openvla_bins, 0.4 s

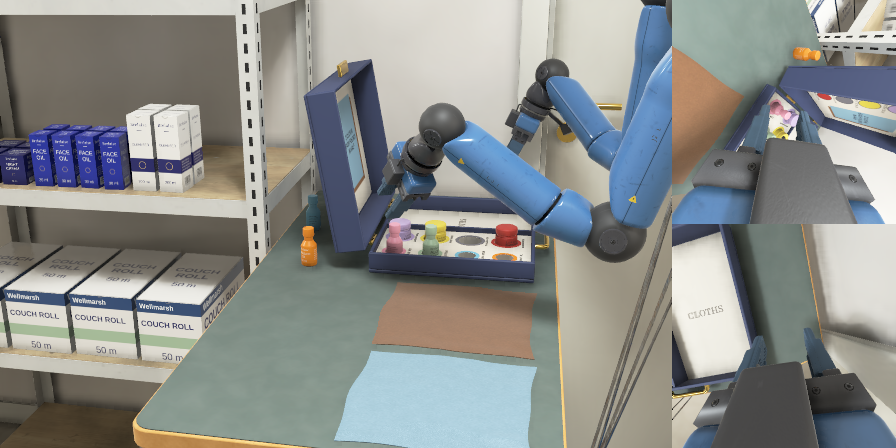R 406 -150 2031, -37 84 40, 25 -32 91, 55. L 100 -42 1566, -32 52 79, -27 -85 45, 40. Base. Camera 661, -2 -94 -33

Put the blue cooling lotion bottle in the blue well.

128 128 128 128 128 128 149 123 122 127 137 131 114 216 128 128 128
